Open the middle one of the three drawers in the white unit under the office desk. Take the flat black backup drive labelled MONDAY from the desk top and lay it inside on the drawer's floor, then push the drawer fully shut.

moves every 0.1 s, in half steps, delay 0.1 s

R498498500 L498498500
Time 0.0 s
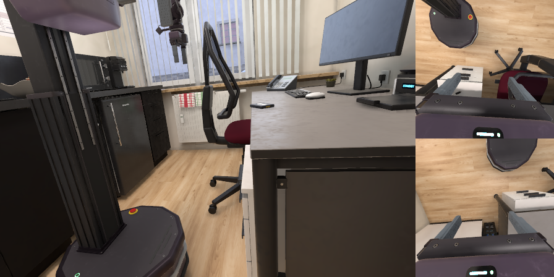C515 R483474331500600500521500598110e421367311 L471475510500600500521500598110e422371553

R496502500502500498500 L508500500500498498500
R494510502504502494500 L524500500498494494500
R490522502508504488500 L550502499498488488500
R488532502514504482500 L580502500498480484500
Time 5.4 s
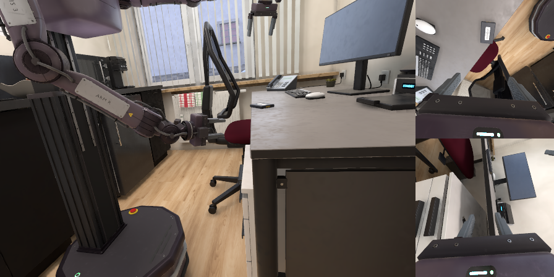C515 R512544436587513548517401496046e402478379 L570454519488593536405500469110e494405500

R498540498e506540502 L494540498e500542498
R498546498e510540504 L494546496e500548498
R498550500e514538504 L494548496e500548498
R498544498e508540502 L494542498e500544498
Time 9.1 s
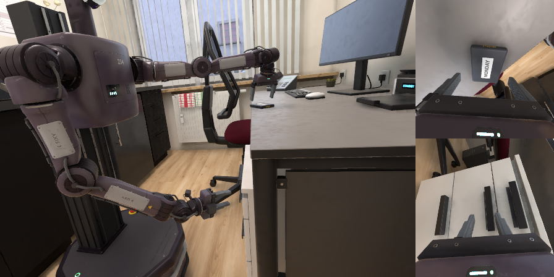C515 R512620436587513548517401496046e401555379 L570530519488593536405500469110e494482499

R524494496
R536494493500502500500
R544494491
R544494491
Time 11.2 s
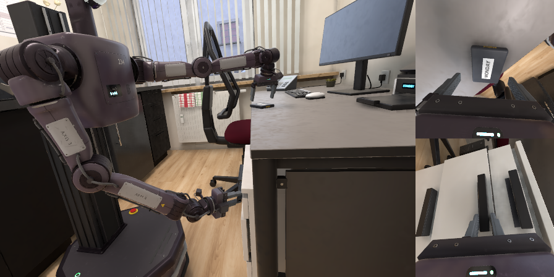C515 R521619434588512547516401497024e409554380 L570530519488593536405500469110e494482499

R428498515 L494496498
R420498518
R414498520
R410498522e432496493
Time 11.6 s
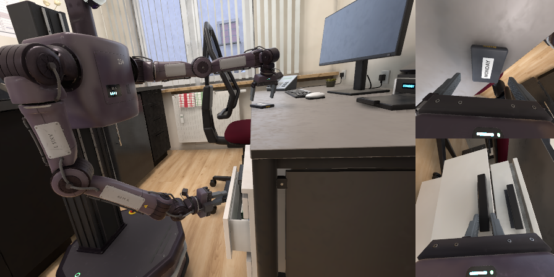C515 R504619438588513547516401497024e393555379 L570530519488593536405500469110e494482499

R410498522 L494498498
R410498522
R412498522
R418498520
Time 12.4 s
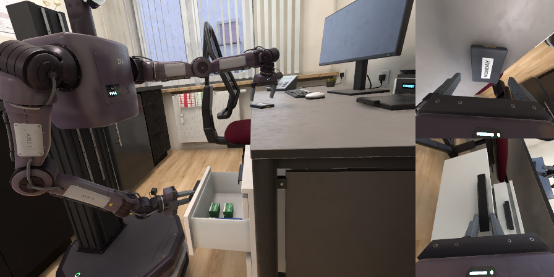C515 R471619444588513547516401497024e370550378 L570530519488593536405500469110e494482499

R480498506
R490498504
hold
hold
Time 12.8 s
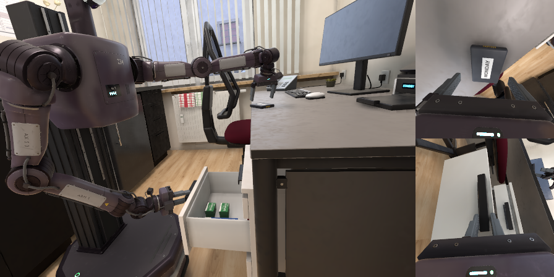C515 R469619445588513547516401497024e369549378 L570530519488593536405500469110e494482499

L494506496
L494514496
L494526494
L494532494
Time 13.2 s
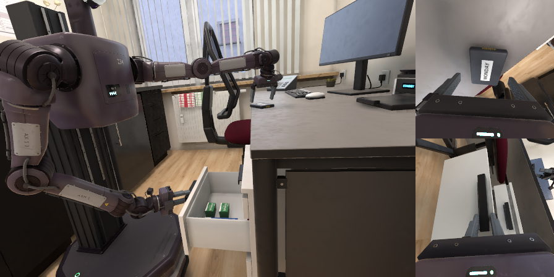C515 R468619445588513547516401497024e369549378 L570534519488593536405500469110e494485499

L494528494
L494518494
L496506496
L496500498
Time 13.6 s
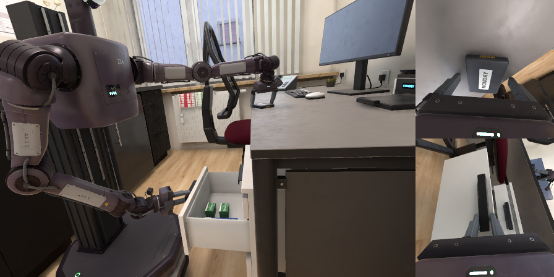C515 R468619445588512547516401497024e369549378 L570538518488593536405500469110e493487499

hold
L496498498500500500460
L496498500500500500460
L496496498500500500460
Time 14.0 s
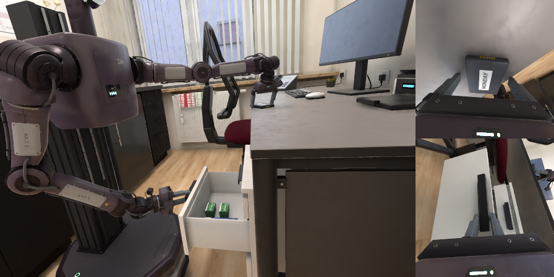C515 R468619445588512547516401497024e369549378 L570539518488593536405500469108e493487499

L494496498500500500460
L496496498500500500473
L496498500
hold
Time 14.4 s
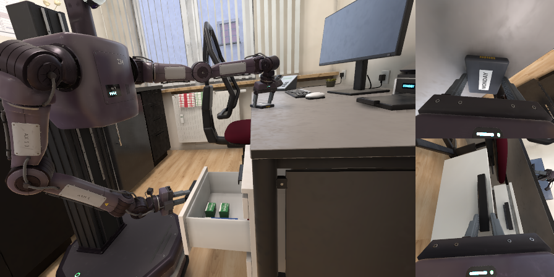C515 R468619445588512547516401497024e369549378 L570538518488593536405500469080e493487499

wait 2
L494498498
L492496498
L492496498
hold
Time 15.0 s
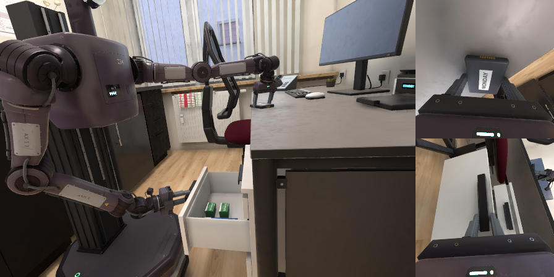C515 R468619445588512547516401497024e369549378 L569538518488593535405500469079e493487499

hold
L496486498
L498472498500500498500
L510458500502504492500
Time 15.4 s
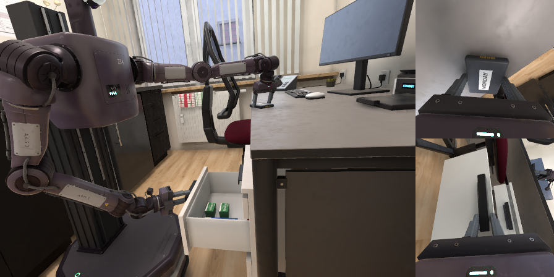C515 R468619445588512547516401497024e369549378 L569537518488593535405500469079e494486499

L520450504504508486500
L528456505504510480500
L530468505504512478500
L524476504504514478500
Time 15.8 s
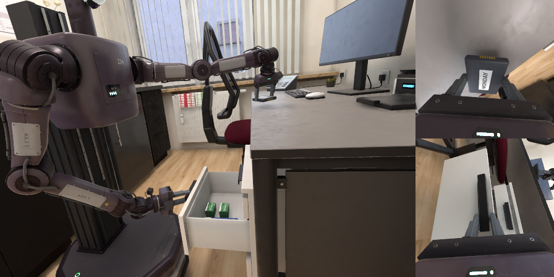C515 R468619445588512547516401497024e369549378 L575528519502593538404512475079e493486500

L514478500504514478500e494544510
L504482496504512480500e490560500
L496486492504512482500e488564494
L486488490504512482500e486570484
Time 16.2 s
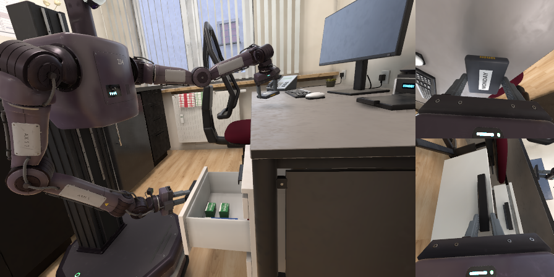C515 R468619445588512547516401497024e369549378 L579524519521590539405528486079e491498500

L476488490504512482500e481574474
L466490489502510482500e473580465
L456490487502510484500e465584465
L446494485504510484500e455584467
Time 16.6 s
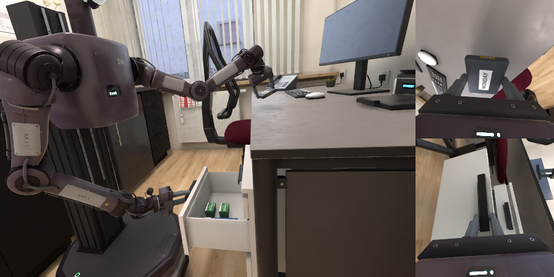C515 R468619445588512547516401497024e369550378 L573523517536585538409541494079e485517492

L438496481504512484500e449578467
L430500477502512486500e441576469
L421506476502510490500e431574473
L415516472504510494500e422572480
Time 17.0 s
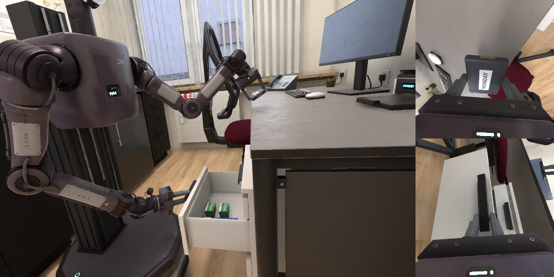C515 R468619445588512547516401497024e369549378 L561523514548580536414551502079e475531486

L411526470504510496500e412568486
L411538468502510500500e406562492
L415548468502508504500
L425562466502508510500
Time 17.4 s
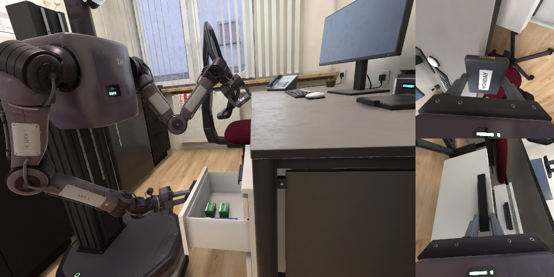C515 R468619445588512547516401497024e369550378 L539531507553578534416553510079e451549481

L435574461500506516500
L445584461500504518500e432520495
L453590461502504520500e438514507
L459592461502504520500e448510515
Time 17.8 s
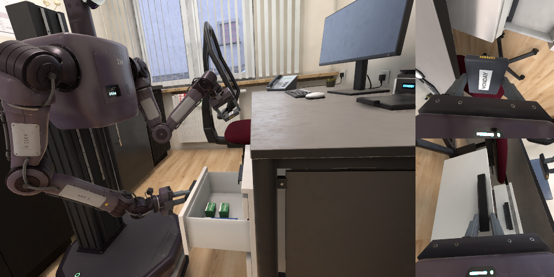C515 R468619445588512547516401497024e369550378 L525548500545583533411543514079e435554481

L463594463500504522500e455508531
L467594463500504522500e463504543
L469594463500502520500e475500543
L469594461502502520500e483498546
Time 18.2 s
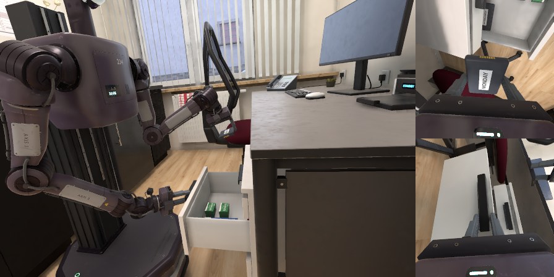C515 R468618445588512547516401497024e369550378 L518567492533588533406529517079e427555487

L471594461502504520500
L473592463502504520500
L473592461502502518500e511494532
L475588460502502516500e517494528
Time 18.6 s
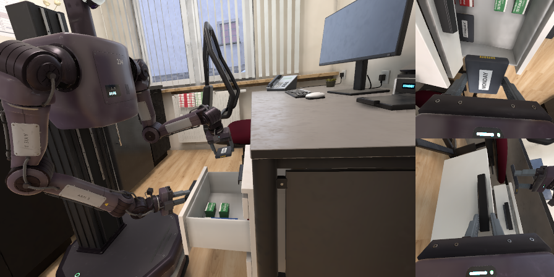C515 R468618445588512547516401497024e369550378 L512589484519592535403513519079e426554496

L477580464502502516500e522494514
L483558470500500512500e520496506
L490536482500500506500e512496506
L494516490e506500504
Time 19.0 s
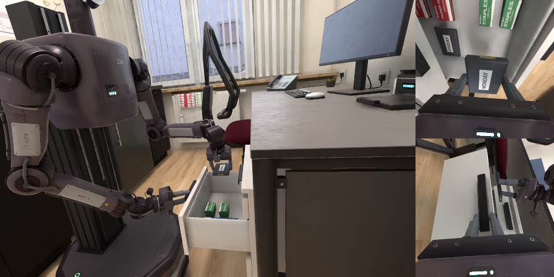C515 R468618445588512547516401497024e369549378 L508608476508593537402501520079e430552500

Le502500500
hold
L500496500
hold
hold
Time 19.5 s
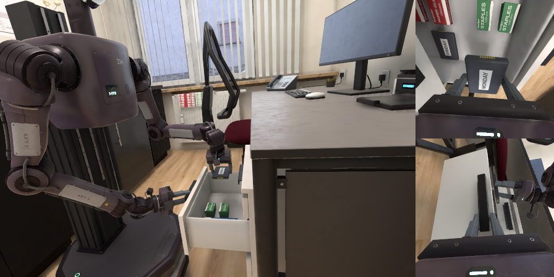C515 R468618445588512547515401497024e369550378 L507609475508593536402500520079e430552501

L502496500
hold
L502498500
hold
hold
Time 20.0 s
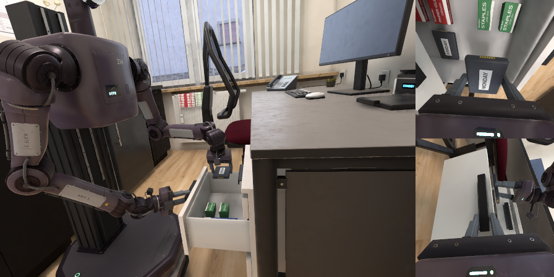C515 R468618445588512547515401497024e369550378 L508609475508593536402500520079e431552500

hold
L498510500
L498528500
L500550500
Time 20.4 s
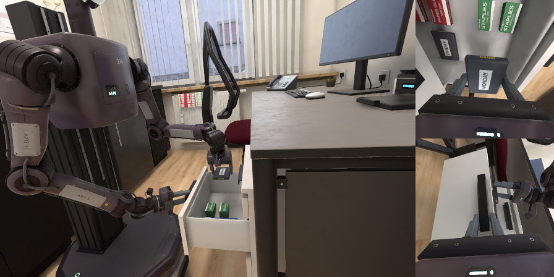C515 R468618445588512547515401497024e369550378 L508612475508593537402500520079e431552501

L498568498
L498578500
L498582500
L500578500
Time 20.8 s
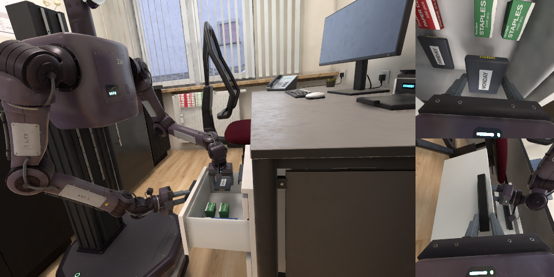C515 R468618445588512547516401497024e369549378 L508630475507593537402500520079e440549507

L500570498
L498558498
L498548498
L498534500
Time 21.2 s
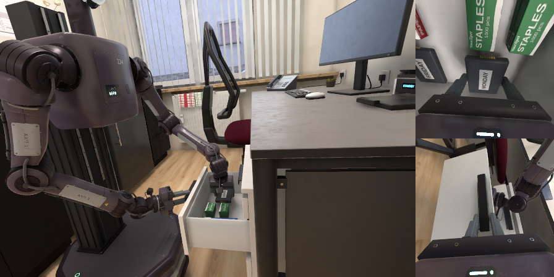C515 R468618445588512547515401497024e369549378 L508643475508593537402500520079e445548505

L500522500
L498514498
L498508498500500500517
hold
